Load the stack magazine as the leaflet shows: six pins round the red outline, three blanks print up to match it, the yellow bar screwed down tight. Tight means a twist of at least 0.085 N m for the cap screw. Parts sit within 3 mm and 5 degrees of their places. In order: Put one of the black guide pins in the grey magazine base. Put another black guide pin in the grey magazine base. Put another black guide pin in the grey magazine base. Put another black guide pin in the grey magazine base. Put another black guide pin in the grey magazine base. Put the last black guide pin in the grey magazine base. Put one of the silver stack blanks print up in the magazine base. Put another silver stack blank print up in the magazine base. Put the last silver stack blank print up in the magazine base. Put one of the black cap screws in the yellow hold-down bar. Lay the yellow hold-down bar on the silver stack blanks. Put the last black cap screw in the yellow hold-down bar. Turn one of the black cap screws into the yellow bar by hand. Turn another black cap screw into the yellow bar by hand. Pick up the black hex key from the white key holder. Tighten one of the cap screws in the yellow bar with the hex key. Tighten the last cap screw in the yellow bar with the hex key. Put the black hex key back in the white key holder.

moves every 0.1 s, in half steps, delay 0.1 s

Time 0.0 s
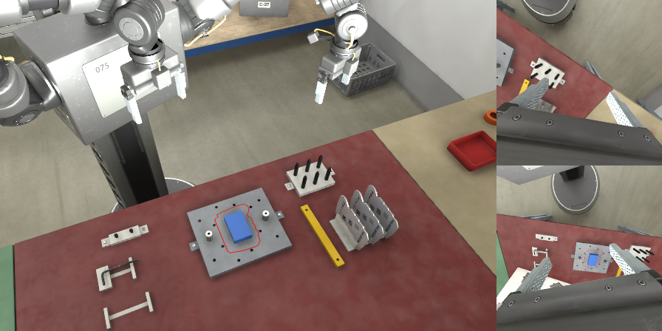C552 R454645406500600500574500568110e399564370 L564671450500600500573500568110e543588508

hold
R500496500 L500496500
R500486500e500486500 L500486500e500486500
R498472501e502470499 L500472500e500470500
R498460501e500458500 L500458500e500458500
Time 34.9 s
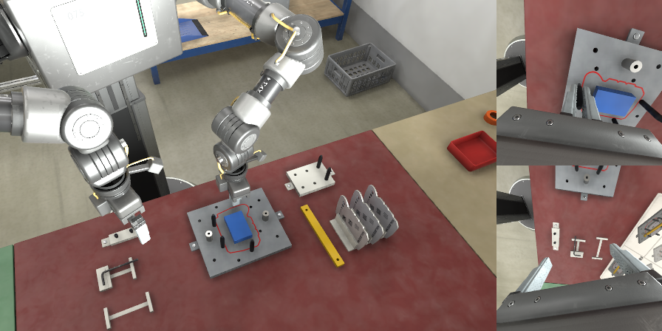C552 R440674350500600500566500425110e390574332 L495720391500600500537500407011e532618427

L500510500
L500508500
L500508500
hold
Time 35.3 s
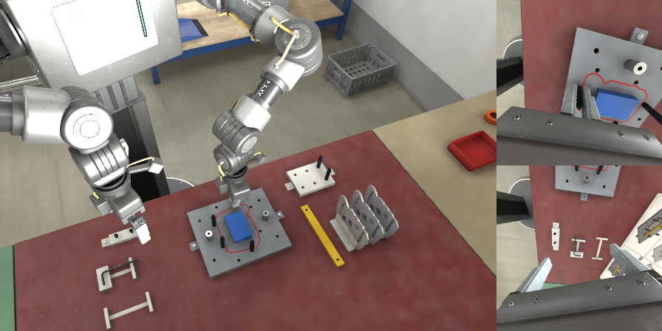C552 R440674350500600500566500425110e390574332 L495722391500600500537500407011e532620427

hold
hold
L500500500500500500517
hold
hold
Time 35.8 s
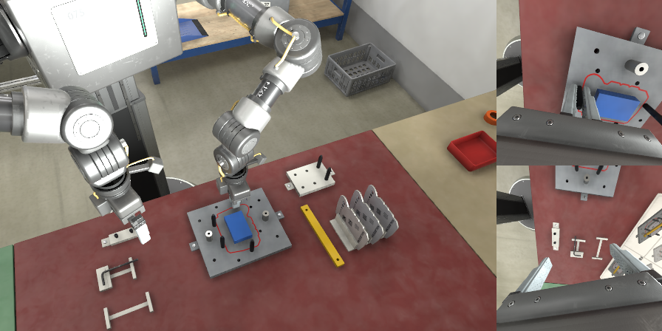C552 R440674350500600500566500425110e390574332 L495723391500600500537500407011e532621427

hold
hold
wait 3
L498490501
L500476500
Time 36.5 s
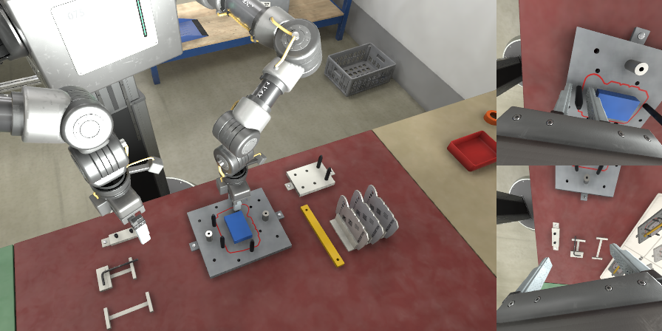C552 R440674350500600500566500425110e390574332 L495722391500600500537500407028e532620427

L510452503
L526426508e524438515
L557428520
L593458531
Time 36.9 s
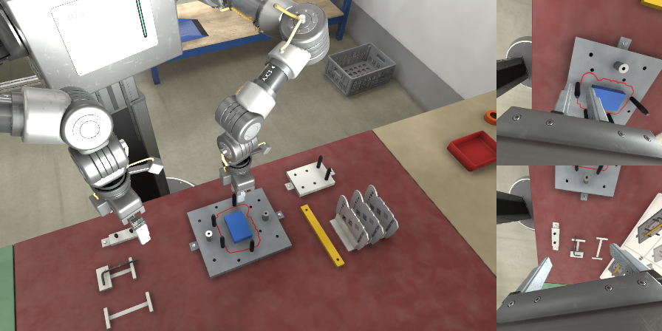C552 R440674349500600500566500425110e390574332 L499711392500600500537500407028e534613429

L619486539
L628498542
L630500541e550486577
L630500541e541486572
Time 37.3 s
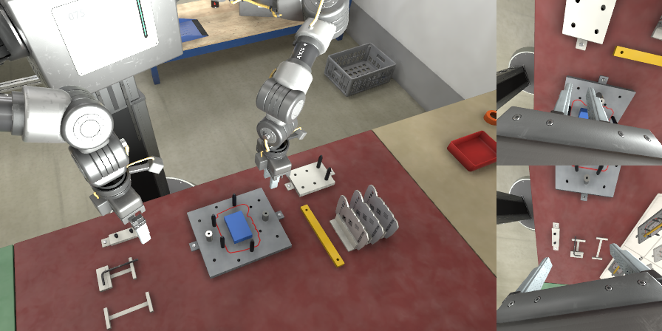C552 R440674350500600500566500425110e390574332 L524707400499600500537500407028e547607445

L623500538e533494565
L623500541e528498561
L616510538e520504547
L598526532e515514531
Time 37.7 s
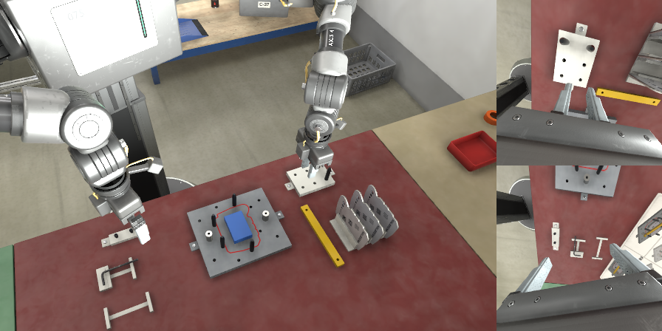C552 R440674350500600500566500425110e390574332 L550708409499600500537500407028e554605459

L572546524e506526511
L544564515
L519560506
L507542502
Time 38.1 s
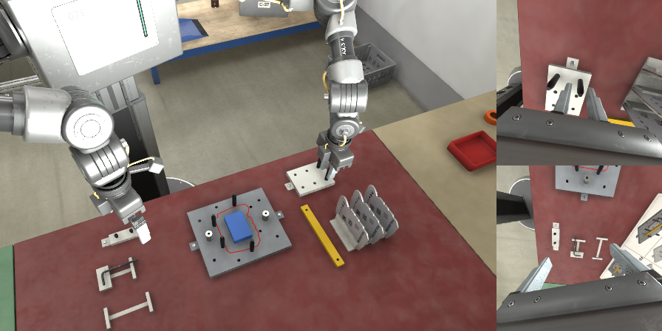C552 R440674350500600500566500425110e390574332 L564718414499600501537501407028e556611463

L504524502499500498472
L501510502
hold
hold
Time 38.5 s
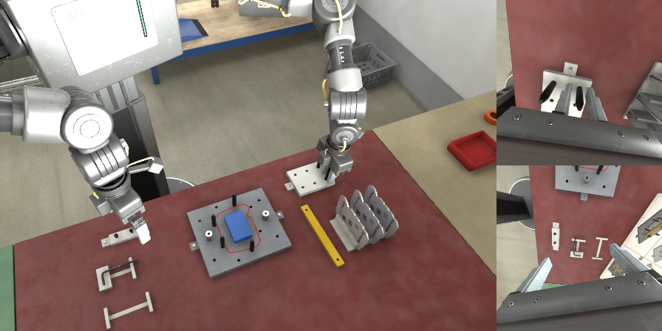C552 R440674350500600500566500425110e390574332 L565723414500600500537500407018e555615462

hold
hold
hold
hold
L500484500
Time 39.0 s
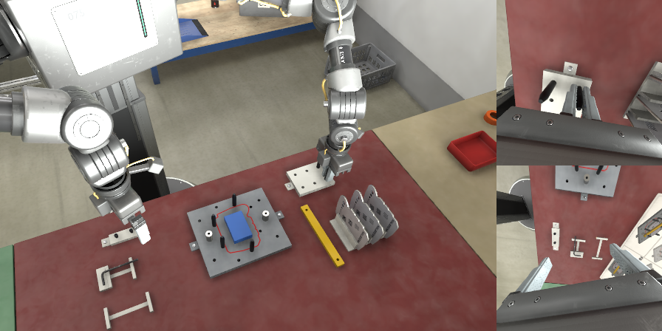C552 R440674350500600500566500425110e390574332 L565723414500600500537500407011e555615462

L497466500
L491438494
L479420486
L452430459
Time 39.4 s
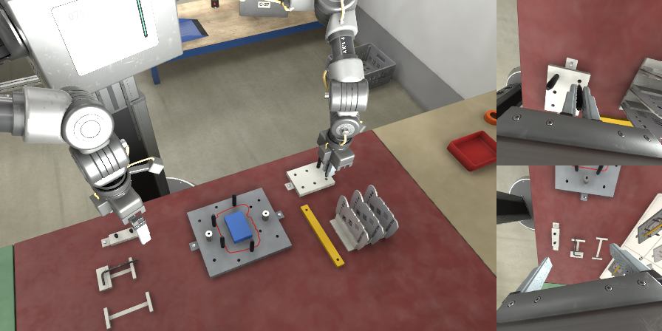C552 R440674350499600500566500425110e390574332 L563711412500600500537500407011e556608464

L422458436e477472445
L406482420
L404496417
L401500417
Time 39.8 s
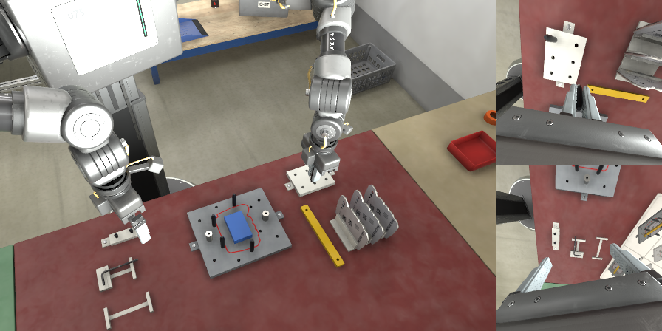C552 R440674349500600500566500425110e390574332 L545706397500600500537500407011e550605450

L402500418
L404498422e439504418
L406502423
L414512427
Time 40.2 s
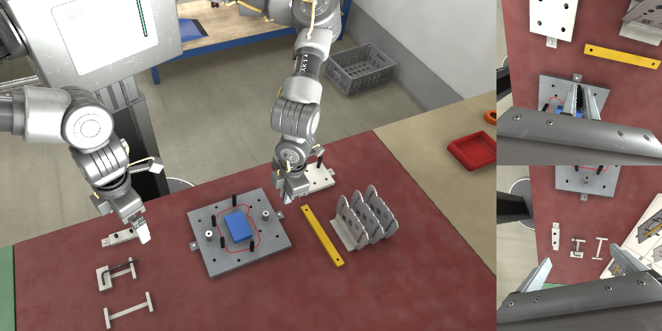C552 R440673350499600500566500425110e390574332 L527706382500600500537500407011e541607436

L425528439
L450544460
L480556483
L495548496
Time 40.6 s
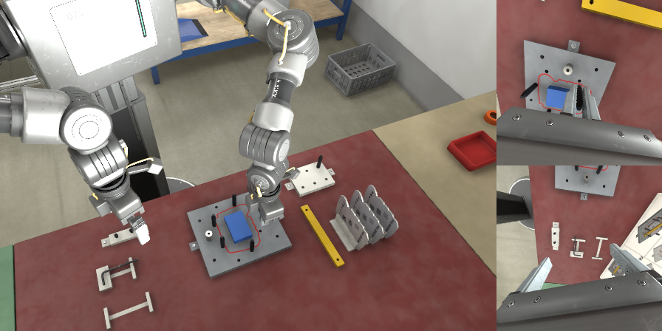C552 R440674349500600500566500425110e390574332 L513713371500600501537501407011e528613423

L500530500
L500514500
hold
hold
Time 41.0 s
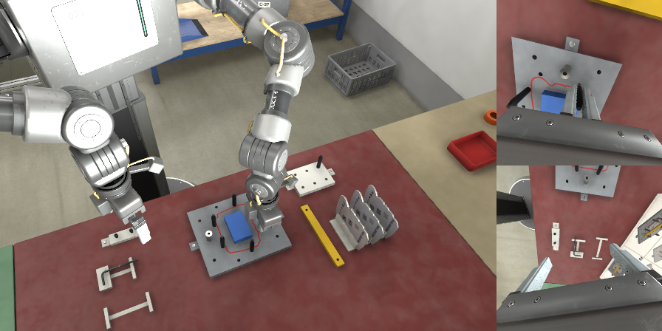C552 R440674350500600500566500425110e390574332 L513719370500600500537500407011e525618422

hold
hold
hold
L500504500
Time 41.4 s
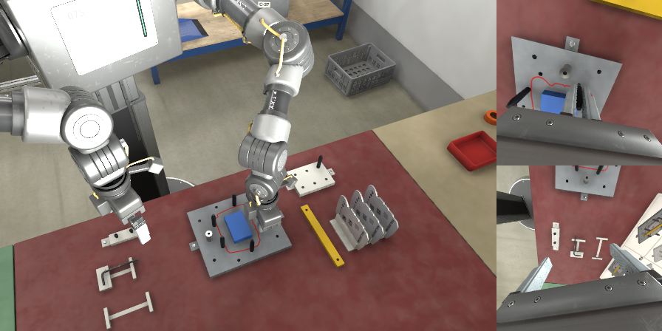C552 R440674350500600500566500425110e390574332 L513719370500600500537500407011e525618422

L498506501
L498510501
L500510500
L500510500
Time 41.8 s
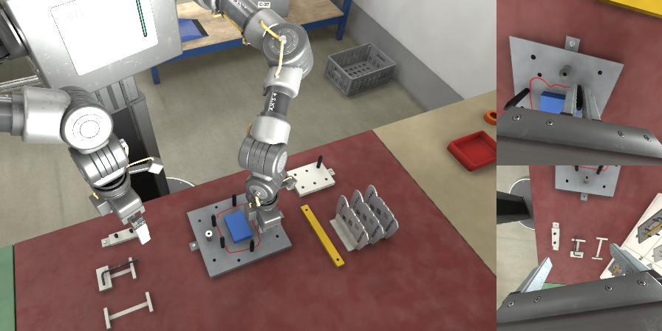C552 R440674350500600500566500425110e390574332 L513721370500600500537500407011e525620422

L500508500
L500508500
L500508500
hold
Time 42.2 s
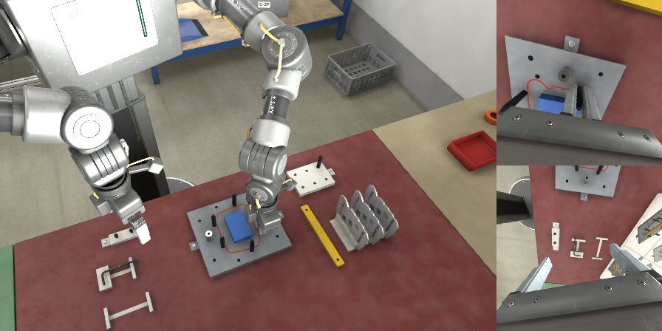C552 R440674350500600500566500425110e390574332 L513723370500600500537500407011e525621422

hold
L498500501500500500517
hold
hold
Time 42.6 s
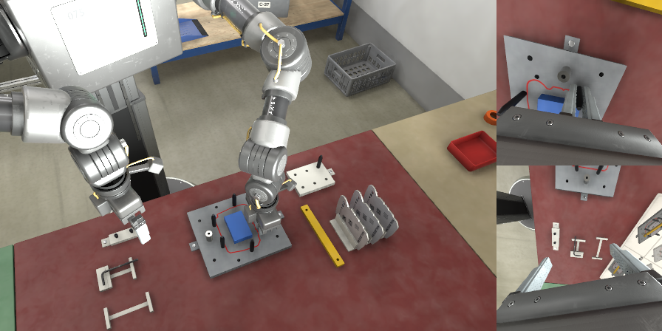C552 R440674350500600500566500425110e390574332 L513723370500600500537500407026e525621422

L500500500
hold
hold
L500496500
L500484500
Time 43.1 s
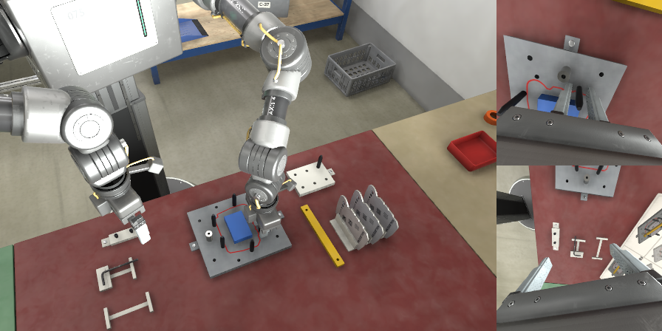C552 R440674350500600500566500425110e390574332 L513723370500600500537500407028e524621422

L502466503
L511438514e526448511
L525422531
L550440560
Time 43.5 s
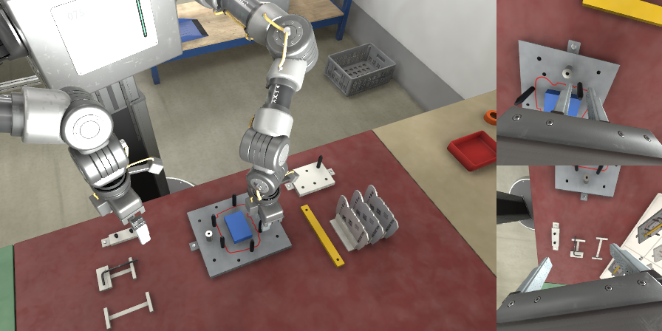C552 R440674349500600500566500425110e390574332 L514713372500600500537500407028e527616423

L573472588
L585492601
L586500603
L585500604e564484599
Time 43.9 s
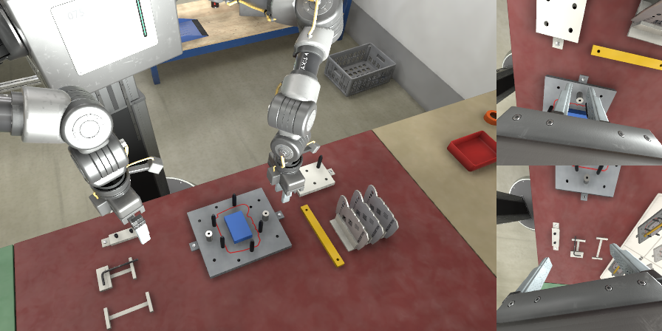C552 R440674350500600500566500425110e390574332 L530708390500600500537500407028e543608439

L584498602
L582498601
L581504599
L573520588
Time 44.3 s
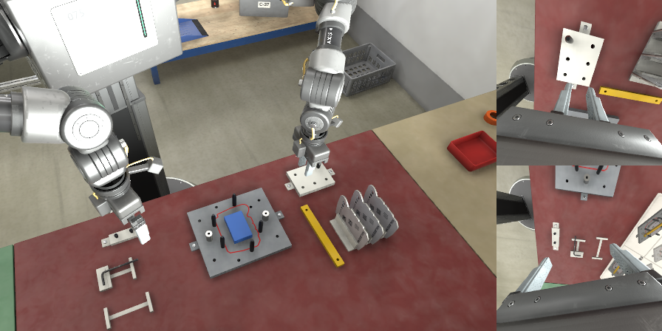C552 R440674350500600500566500425110e390574332 L547707412500600500537500407028e555606461

L561538569e517514557
L541556542
L523562518
L512552506
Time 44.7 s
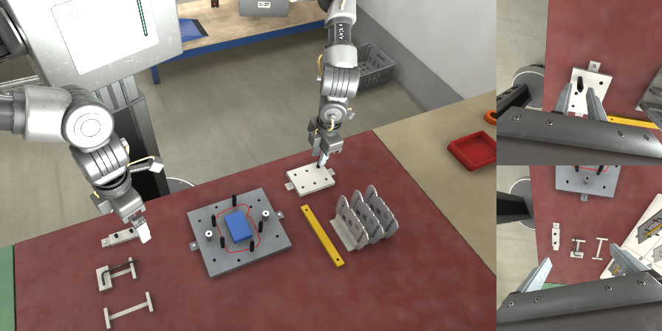C552 R440673350500600500566500425110e390573332 L559717425499600500537500407028e559609474

L507534502500500500472
L503514500
hold
hold
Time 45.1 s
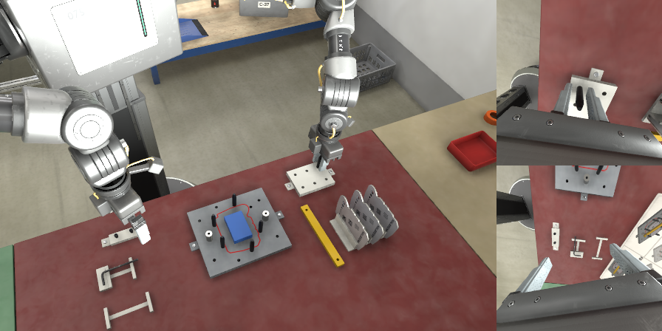C552 R440674350500600500566500425110e390573332 L560723425499600500537501407028e559614473

hold
hold
L500500500
hold
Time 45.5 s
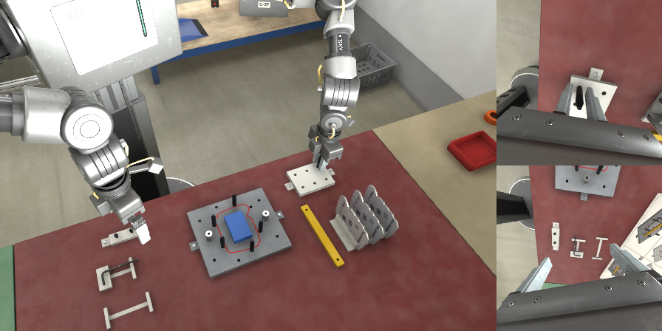C552 R440674350500600500566500425110e390573332 L560723425499600500537500407017e559614473

hold
hold
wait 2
L500482500
L497462500
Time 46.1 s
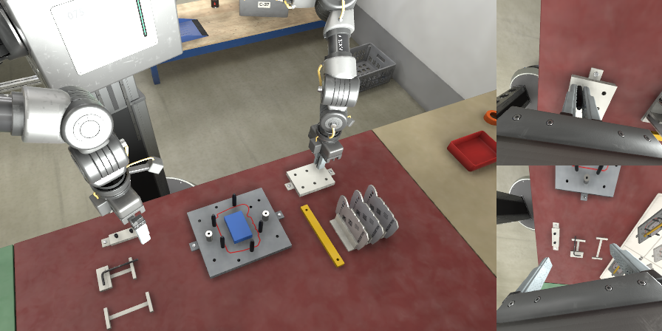C552 R440674350500600500566500425110e390573332 L560723425499600500537500407011e559614473

L486432491
L466412478
L431430454e487454460
L401466434
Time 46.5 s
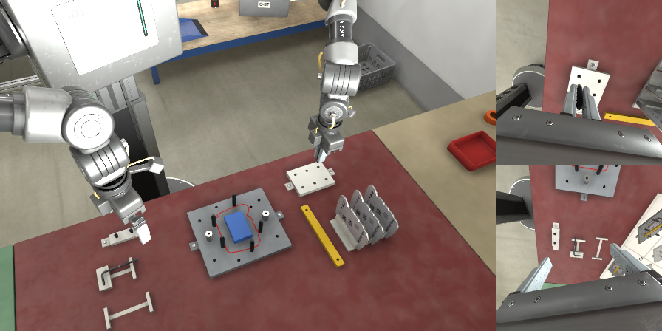C552 R440674350499600500566500425110e390573332 L557710423500600500537500407011e560607474

L384490422
L383498420
L386500423e453504400
L385502426
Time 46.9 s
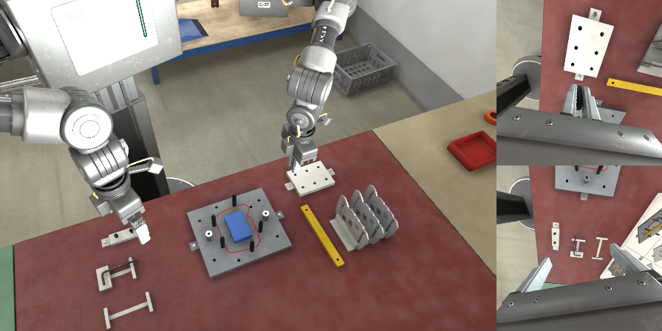C552 R440674349500600500566500425110e390574332 L534706408500600500537500407011e553605457

L389508428
L401518437
L431540454
L464558475
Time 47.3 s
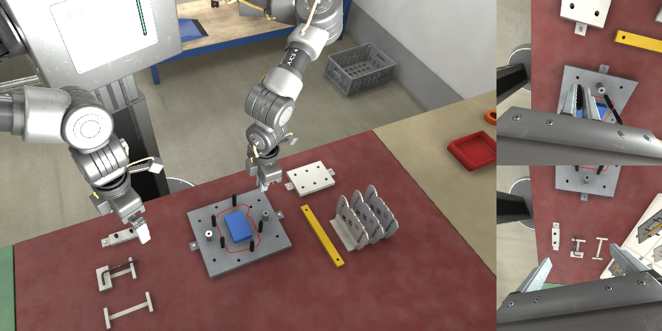C552 R440674350500600500566500425110e390573332 L512708393500600501537501407011e541608437

L488554491
L500536500
L501518502
hold
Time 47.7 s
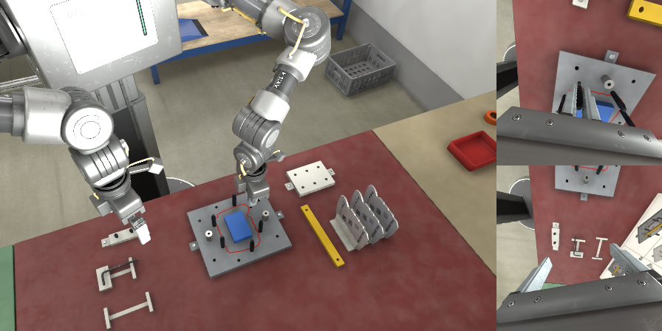C552 R440674350499600500566500425110e390573332 L507719389499600500537501407011e536617432

L498500501
hold
hold
hold
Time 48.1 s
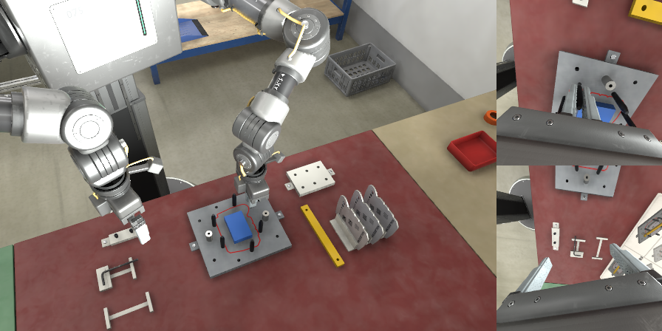C552 R440674349500600500566500425110e390573332 L507719389500600500537500407011e537617432

hold
L500504500
L500508500
L500510500
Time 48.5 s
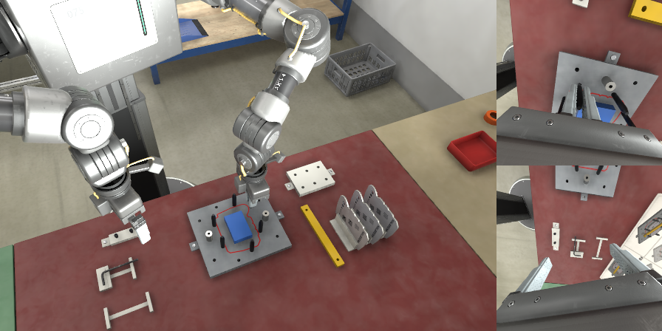C552 R440674350500600500566500425110e390573332 L507719390499600500537500407011e536617432

L500510500
L498510501
L498508501
L500508500
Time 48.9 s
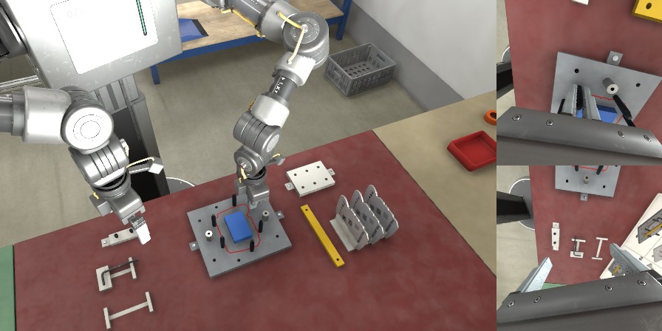C552 R440674350500600500566500425110e390573332 L507721389499600500537500407011e536619432

L500508500
hold
hold
L500500500500500500517
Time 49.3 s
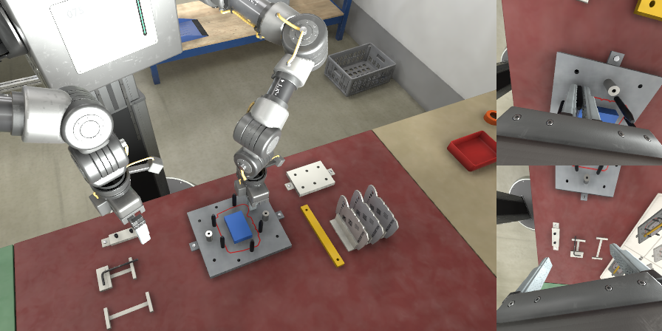C552 R440674350500600500566500425110e390573332 L507723389500600500537500407011e536620432

hold
hold
hold
hold
hold
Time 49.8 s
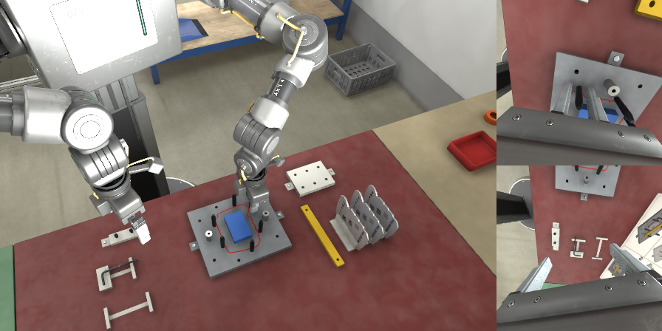C552 R440674350500600500566500425110e390573332 L507723389500600500537500407028e536620432

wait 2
L498496501
L498484501
L503466500500500500496
L512442499500502500500
L524424495499508498500
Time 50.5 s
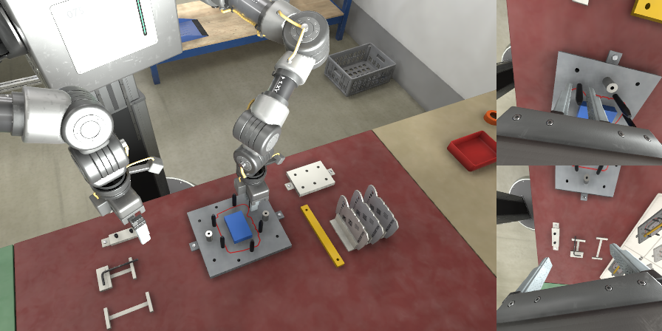C552 R440674350500600500566500425110e390573332 L507719390500600500537500407028e537618432

L543436491498528497500
L560458487496550498500e516450518
L575476484495560496500
L586482481495562496500
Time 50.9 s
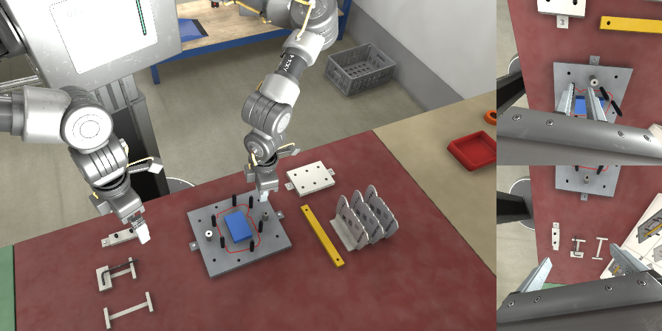C552 R440673350500600500566500425110e391573331 L517706387501600498512497401024e541605436

L588486482495564494500
L588484482495564494500
L586486481495562494500
L586486481494562492500
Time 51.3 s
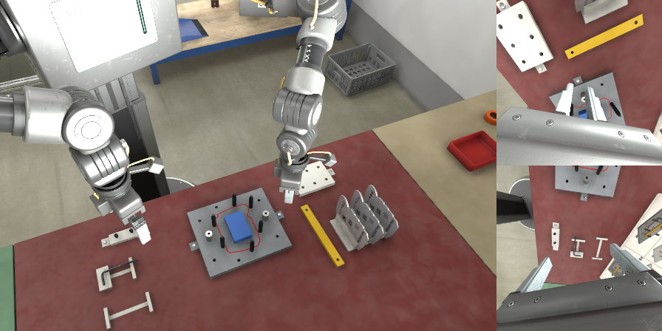C552 R440674350500600500566500425110e391573331 L536703383502600493466495406024e543601440

L587484480494562489500e509496516
L588484482496562491500e508512511
L588486482497562490500e509516508
L586486481496562488500e503510500
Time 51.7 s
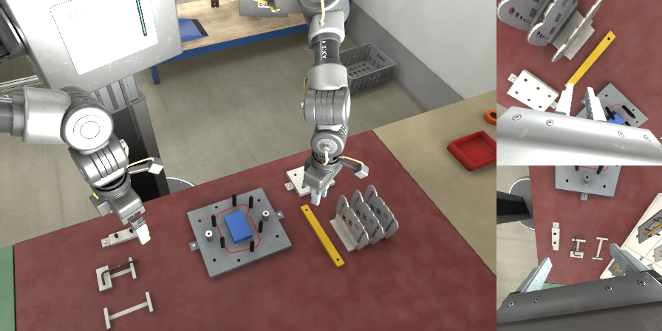C552 R440673350500600500566500425110e390573332 L555699379504599488427495431024e545601442

L572502486497554490500e499524496
L558516487498544491500e493530488
L534540492498526494500e492538489
L514552495e493542490
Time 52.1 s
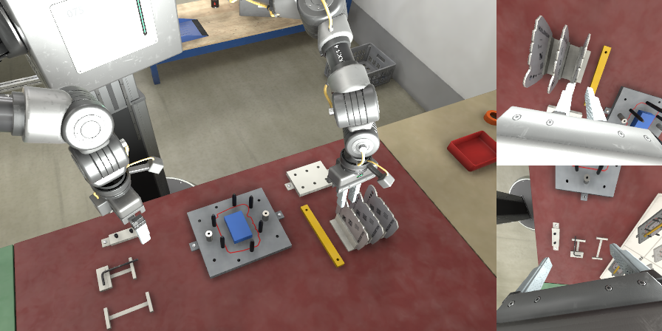C552 R440674350500600500566500425110e390573332 L568700377506599485409499459024e544606440

L503550500499502498500e497540492
L501534502e498530497
L500514500
hold
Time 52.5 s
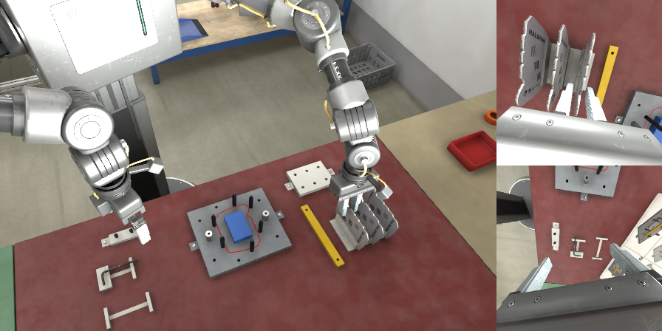C552 R440674350500600500566500425110e390573332 L570710376506599484407500464024e542614439

hold
hold
hold
R511502504500510500500 L500500500500500500476
R524504509500524500500 L500498500
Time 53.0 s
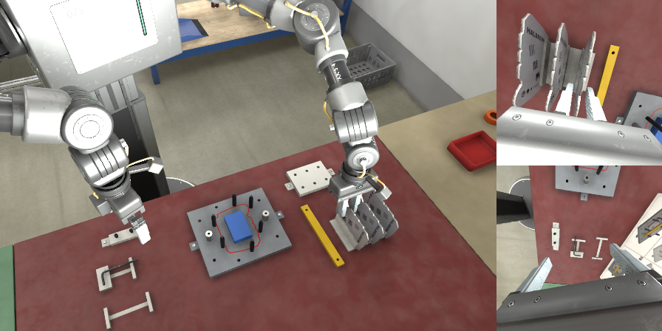C552 R440674350500600500566500425110e390573332 L570710376507598484407500464024e543614439

R540506517500540500500 L500486500
R555510524500552500500 L500468500
R562510526500558500500 L496442501
R565510527500560500500 L486422501498500504500
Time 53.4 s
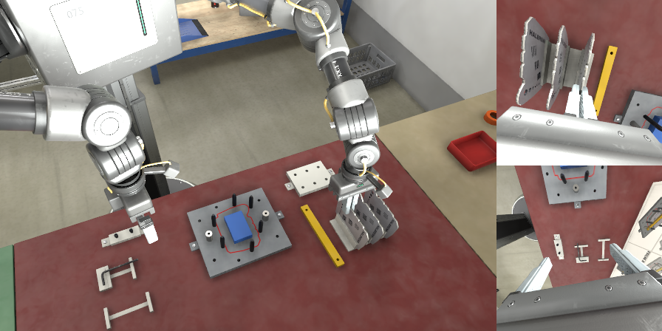C552 R448675353499600500544500410110e398576334 L570707376507599484407500464004e543612439

R562510526499562498500 L460432500488498521500
R560510527499562498500 L428460501477498540500
R560510527499560498500e557518527 L414484504473498550500
R565510527500560500500 L405492503471498554500
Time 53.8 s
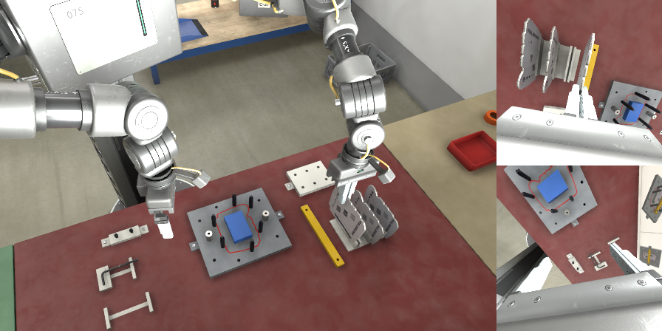C552 R461677358500600500501500400110e411581338 L562695376493597477408484463004e549605448

R563512525500560500500 L405496503473498555500
R562512526500562500500 L401494504475498556500
R561510525499560498500 L400490502473498557500
R561510525499560498500 L402490506476500558500
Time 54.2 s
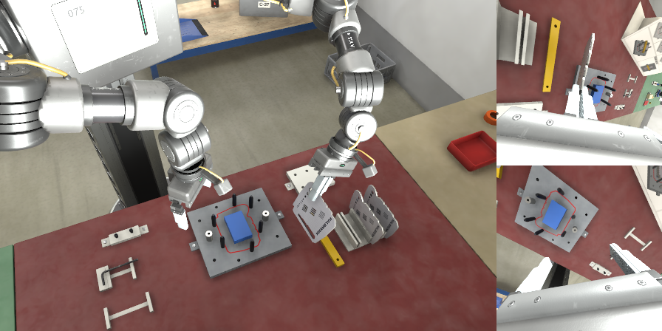C552 R477680364499600500452500412110e425587346 L539694377454578457426439470004e557619467

R562510526500560500500 L404490509476502558500
R562512526500560500500 L407488509476502558500
R558512524498556501500 L407488509479504558500
R551508522497550500500 L409488508479504558500
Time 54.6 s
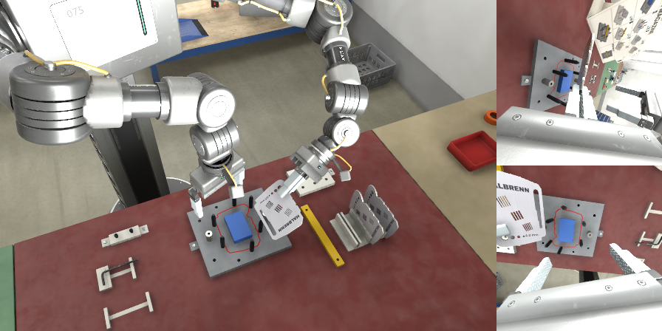C552 R488682369500600501422500438110e433592353 L522693378430549448453414482004e556631474

R536506515499538498500e531512535 L412488508481506554500
R522504509499522498500e517500522 L423488510483506548500
R510500503500510500500e507494512 L443490507486504535500
L464496505491502524500
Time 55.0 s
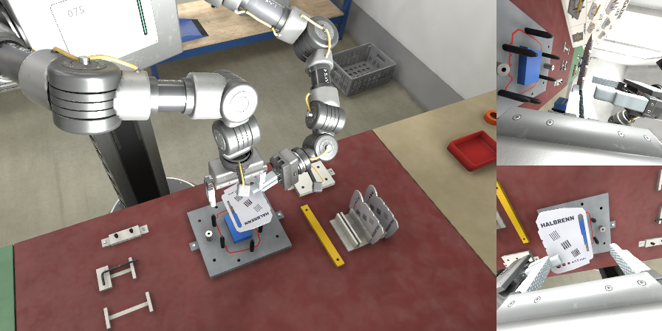C552 R497684372500600500407500463110e441595361 L502690380416508447493400497004e549653478

L484496502
L496498501498502504500
hold
hold
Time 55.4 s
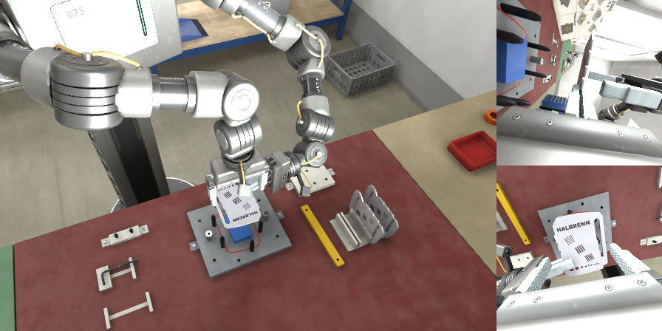C552 R498684372499600500407499464110e441594361 L499690380415501448500400499004e548655478

hold
R498500501
hold
R498500501 L498496501
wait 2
